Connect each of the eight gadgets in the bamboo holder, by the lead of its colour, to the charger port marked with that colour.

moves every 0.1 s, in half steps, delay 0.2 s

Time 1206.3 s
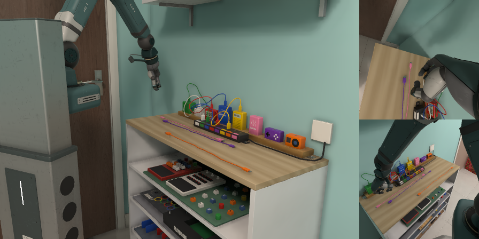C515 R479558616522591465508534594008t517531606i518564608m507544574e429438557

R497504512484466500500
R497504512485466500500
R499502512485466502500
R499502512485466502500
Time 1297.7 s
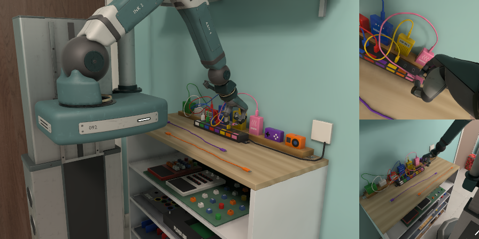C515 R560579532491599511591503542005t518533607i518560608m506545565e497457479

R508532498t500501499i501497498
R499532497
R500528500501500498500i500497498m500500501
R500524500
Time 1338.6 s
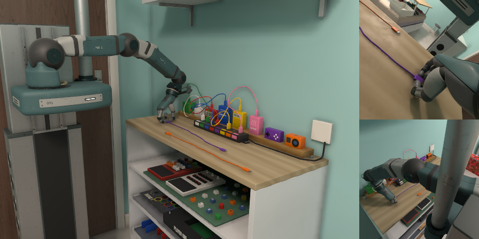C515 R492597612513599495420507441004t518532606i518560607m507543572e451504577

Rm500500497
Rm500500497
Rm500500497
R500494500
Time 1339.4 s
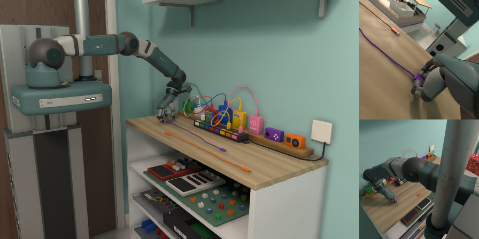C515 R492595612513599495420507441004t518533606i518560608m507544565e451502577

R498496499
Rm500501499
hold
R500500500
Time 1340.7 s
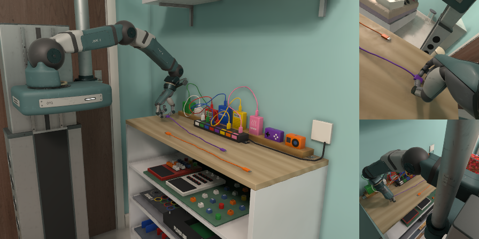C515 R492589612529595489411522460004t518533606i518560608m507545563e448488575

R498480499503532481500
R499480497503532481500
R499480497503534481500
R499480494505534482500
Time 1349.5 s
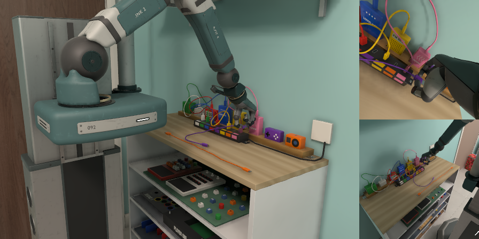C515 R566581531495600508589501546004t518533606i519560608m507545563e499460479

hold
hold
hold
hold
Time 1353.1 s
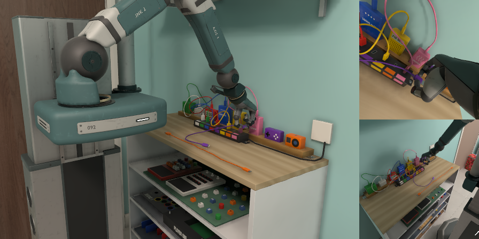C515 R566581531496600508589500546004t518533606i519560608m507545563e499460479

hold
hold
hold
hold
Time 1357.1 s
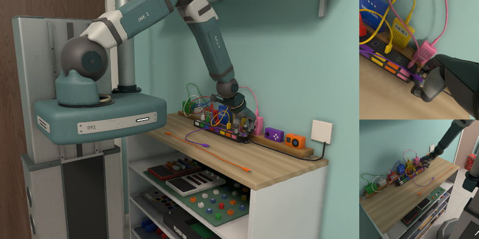C515 R566589531496600508589500546004t518533606i519560608m507545563e502465481

R499510497t500503499
R498510499i500495497
R500508500t500503499
R500508500i500496498
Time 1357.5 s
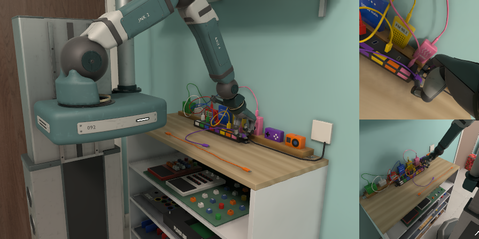C515 R566591530496600508589500546005t518532607i519559607m507545563e503466482

R500508500
R500508500
Rt500503499m500500501
hold
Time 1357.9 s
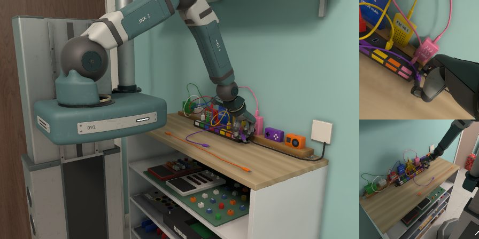C515 R566593531496600508589500546005t518532607i518559607m507545563e504467482

hold
hold
hold
R500502500
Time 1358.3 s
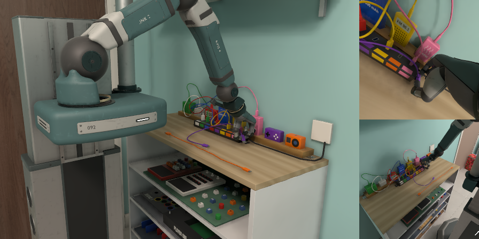C515 R566593531496600508589500546005t518532607i518559607m507545564e504467482

Ri500497499m500500501
R498504499t500502499
hold
R500502500m500500501
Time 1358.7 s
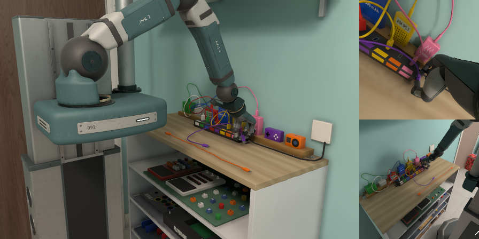C515 R566593531496600508589500546005t518532607i518559607m507545564e504468482

R499502502
hold
R499500502m500500501
hold
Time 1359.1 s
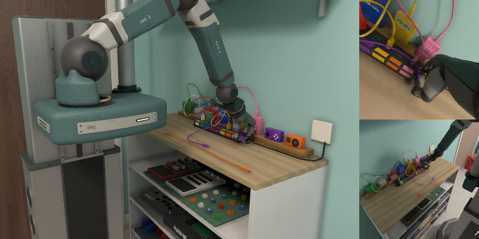C515 R565594531496600508589500546005t517532607i518559608m507544565e504468483

hold
hold
hold
hold
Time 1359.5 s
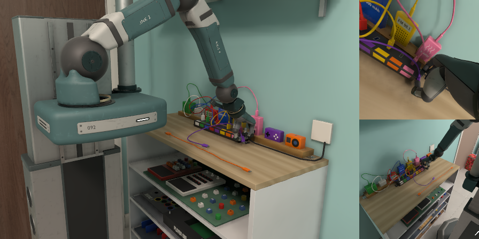C515 R565594531496600508589500546005t517532607i518559608m507544566e504468483

Rt501502499
Ri500497499
R499502502m500500501
Ri500498499
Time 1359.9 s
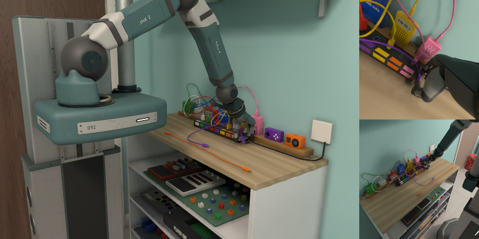C515 R565594531496600508589500546005t517532607i518559608m507544566e504468483

hold
R500500500
Rt501501499m500499501
hold
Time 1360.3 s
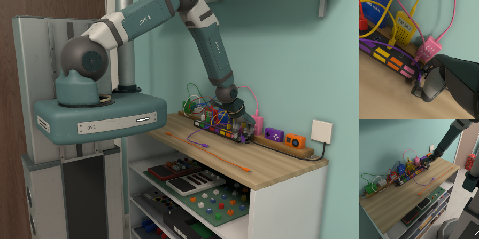C515 R565594531496600508589500546005t517532607i518560608m507544567e504468483

hold
Rt501505498i501494497m500500501
Rt502511495i502490494m500501500
Rt503515492i503485491m500501498
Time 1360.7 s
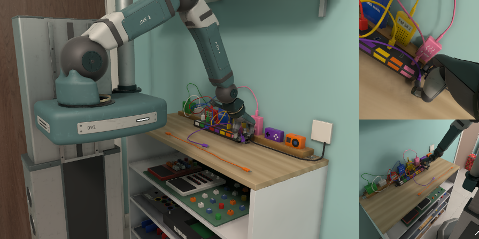C515 R565594531496600508589500546004t517532607i518560608m507543568e504468483

Rm500500497
R501498498t503516492m500500497
R500496500t502516492m500500497
R501490498m500501498
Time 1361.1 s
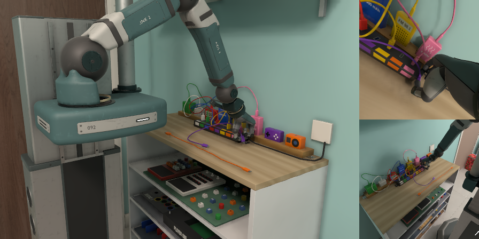C515 R565594531496600508589500546004t518533607i520559608m507544566e504468483

R500484496
R499476494
R493464496500502500500
R476456489504504500500
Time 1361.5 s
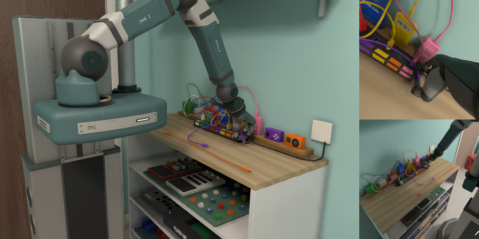C515 R565592531496600508589500546004t518533607i520559608m507545563e503466482

R457450489507504500500
R446450506507502500500
R444454528509498501500
R449464550509496501500
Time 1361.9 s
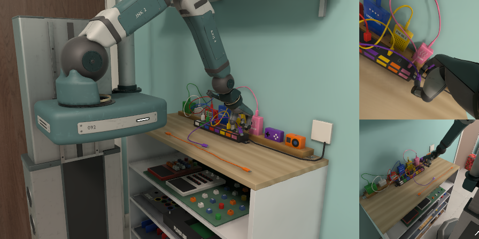C515 R559582529496599512590498544004t518533607i520559608m507545563e496456479

R453474565508494503500
R462484571508494503500
R472490570509494501500
R477498566507494500500
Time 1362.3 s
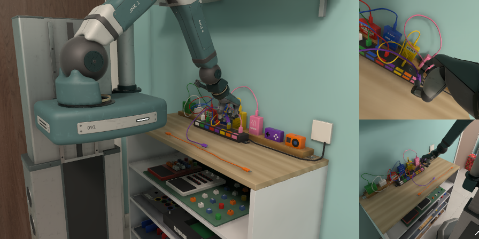C515 R549575540495598518588496547004t518533607i520559608m507545563e489453482

R481500559506496502500
R486500536
R493498515
hold
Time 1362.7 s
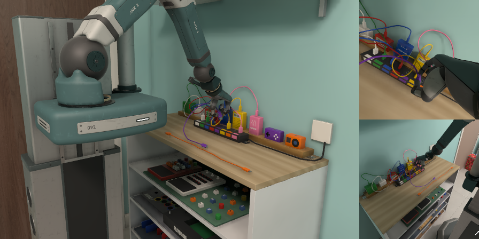C515 R545575553493597522587495549004t518533607i520559608m507545563e488455487

hold
R500500500500500500500
Rt503516491
hold
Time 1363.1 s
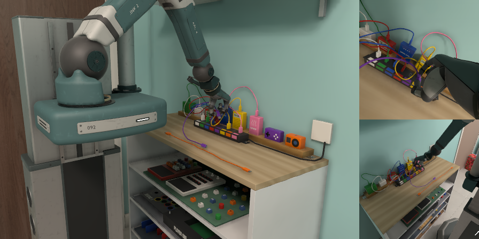C515 R544574554493597523587495550004t518533607i520559608m507545563e488455487

hold
hold
hold
hold
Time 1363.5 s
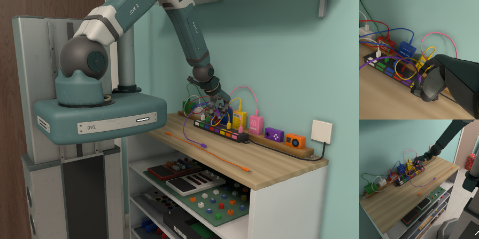C515 R544574554493597523587495550004t519533607i520559608m507545563e488455487

hold
hold
hold
hold
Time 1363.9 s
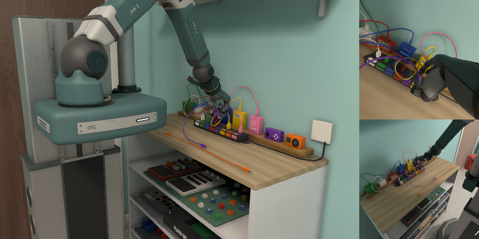C515 R544574554493597523587495550004t519533607i520559608m507545563e488455487

hold
hold
R498500503
R489500517500496500500
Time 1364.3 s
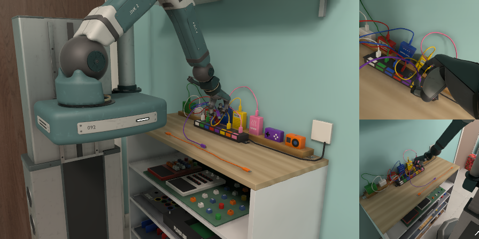C515 R544574554493597523587495550004t519533607i520559608m507545563e488455487

R484502532498492499500
R485504538497492501500
R492508538497494501500
R504512531497496501500
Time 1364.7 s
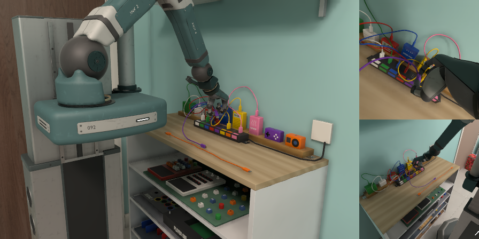C515 R542575559492597522585495553004t519533607i520559608m507545563e487457489

R513516525
R517518518
R517518514500500500500
R517516511t500516490i501485491
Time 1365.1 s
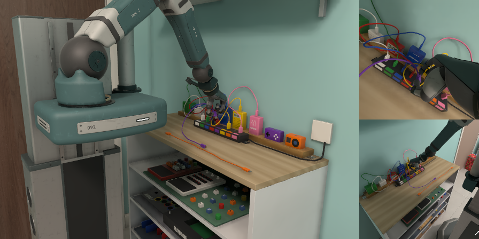C515 R543578565491598520583497555004t519533607i520559608m507545563e489461493

R516516508
R517514504500500500500
R514516500497500501500
R513514501
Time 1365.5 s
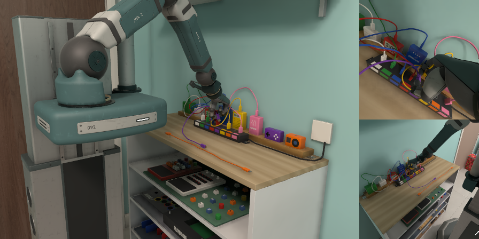C515 R547581567491598519583497555004t518533607i521559608m507545563e491466495

R512512503500502500500
R509508501
hold
R500500500
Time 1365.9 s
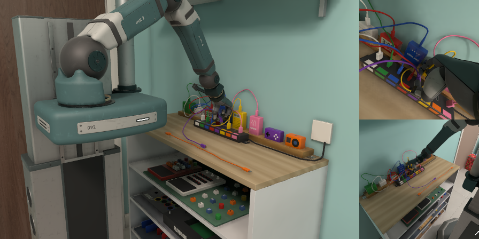C515 R550584568491598519584498554004t517533606i521559608m507545563e493468496

hold
hold
hold
R498502499504504500500t502515492i500486492m500500499
R499504497507506500500t502513493i500487493
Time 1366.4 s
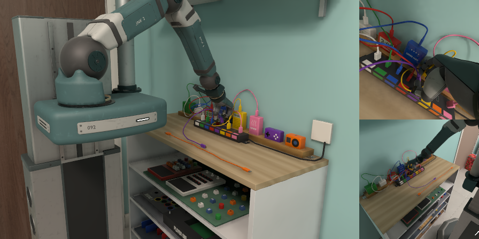C515 R550585568491598519584497554004t517533606i521559608m507545563e493469496

R499506497509508501500
R501506498509508501500i501488493
R501506498506506502500t501512494i497489494
R499506497504504500500
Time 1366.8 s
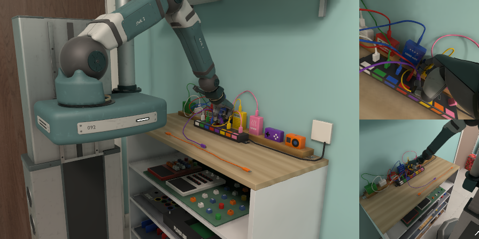C515 R550585567492596525587495549003t517533606i524558608m507545562e493469496

R498506499
R500504500
R500504500
R500506500
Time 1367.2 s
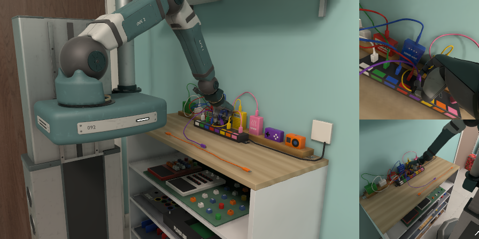C515 R550587567492596527588494548004t517533607i518559609m507545562e494470496

hold
R498504499
hold
hold
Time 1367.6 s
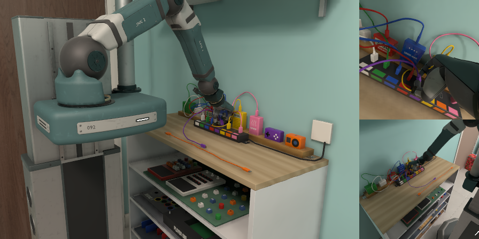C515 R550587567492596527588494548004t517533607i518559609m507545562e494470496

hold
hold
hold
R499504497497500501500
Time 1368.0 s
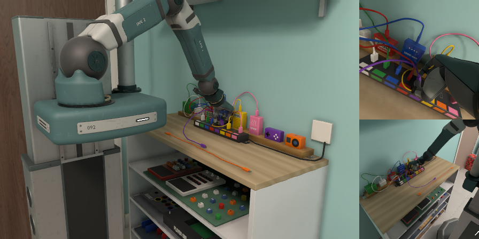C515 R550587567492596527588494548004t517533607i518559609m507545562e494470496

R503502495496498500500
R504502493496498500500
R504504491497498498500
R504504491497496498500
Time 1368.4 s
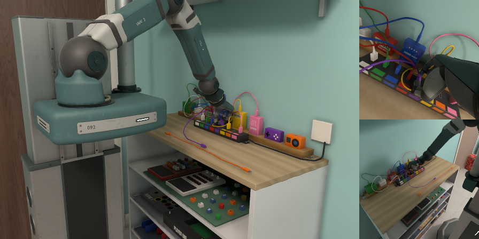C515 R551587567492597525587494549004t518533607i518559608m507545562e494470496

R504504491
R504504491497500501500
R505504489
R504504493499502502500
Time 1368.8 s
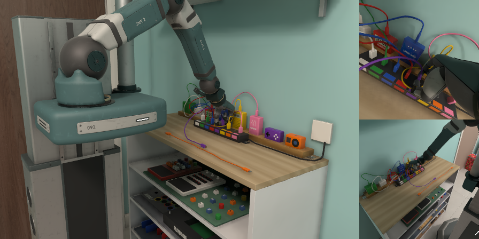C515 R551587565493597523586494551004t519533607i518559608m507545562e494469495

hold
hold
hold
hold
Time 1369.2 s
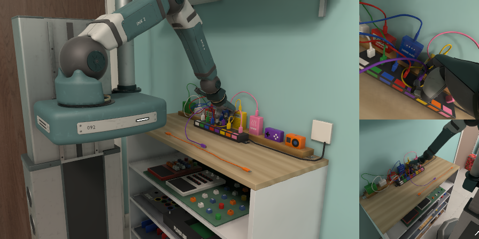C515 R552587565492597523586495550004t519533607i518559608m507545562e495469495

R502504497
Rt500510495i502491495
R502502497t500508496i502492496
Rt499507497i501493497
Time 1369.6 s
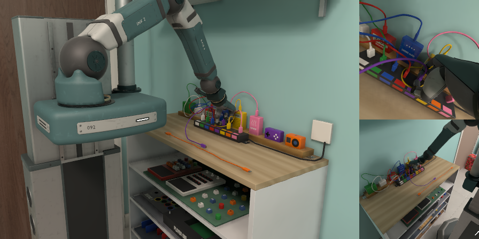C515 R552587564493597523586495550004t519533607i518559608m507545562e495469495

Rt499506497i500494497
Rt499505498
Ri501495498m500500501
Rm500500502
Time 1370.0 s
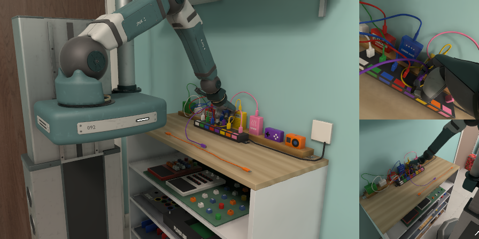C515 R552587564493597523586495550005t518532607i518559609m507545562e495469495

hold
Rt500504498m500500502
hold
Ri501496498m500499502
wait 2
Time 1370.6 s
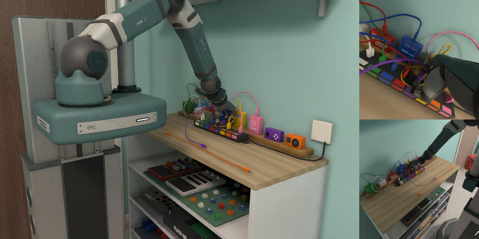C515 R552587564493597523587495550004t518532607i518559609m507545565e495469495

Rt500507497i501493497m500500501
Rt500511495i501490495
Rt500513494i502487493m500501499
R499502502m500501498
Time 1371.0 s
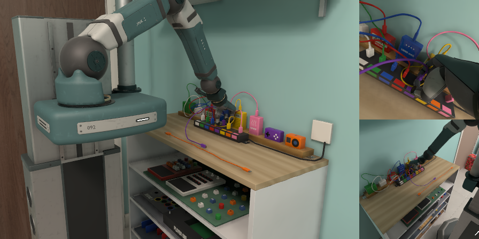C515 R552587564492597523587495550004t518533607i518559608m507544566e495469495

Rm500500497
R499504502m500500498
R497506501
hold
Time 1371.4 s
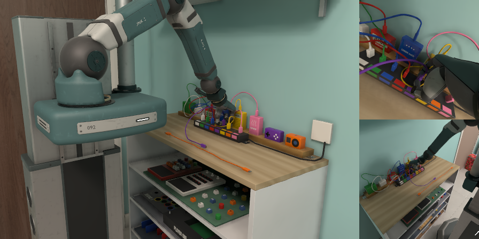C515 R552587564492597523586495550004t518533607i518559608m507544564e495469495

hold
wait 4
R499506502
R498506503
hold
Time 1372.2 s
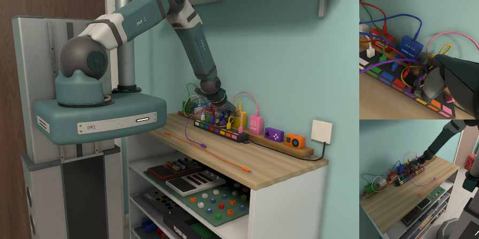C515 R552587564493597523586495550004t518533607i518559608m507545563e495469495

R496506502500500500500
hold
hold
hold
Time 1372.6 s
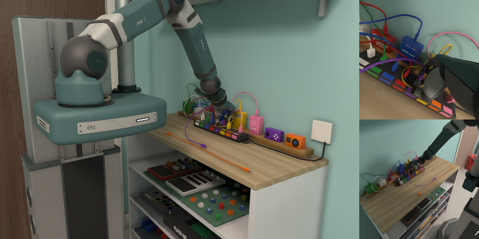C515 R552587565493597523586495550004t517533607i518559608m507545563e494470495

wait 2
Rt502520489i504481488
Rt504527482i506475481
R499506502t504528481
Ri506474480
R499508502
R499510502
R499512502
